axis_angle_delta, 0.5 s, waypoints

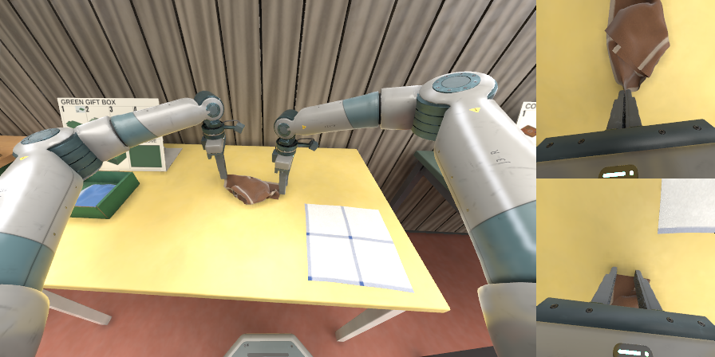R 641 -61 16, 0 0 -100, -97 26 0, 38. L 663 169 62, -1 0 -100, -100 -10 1, 2. Base. Head 0 41. Camera 141 0 506, 75 0 -66, 0 -100 0

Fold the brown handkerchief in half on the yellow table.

right position: 0.3 1.1 -0.1; rotation: -0.11 -0.99 0.03 0.1
left position: 0.0 0.0 0.0; gripper: 0.3
base: 0.0 0.0 0.0
head: -0.2 0.0
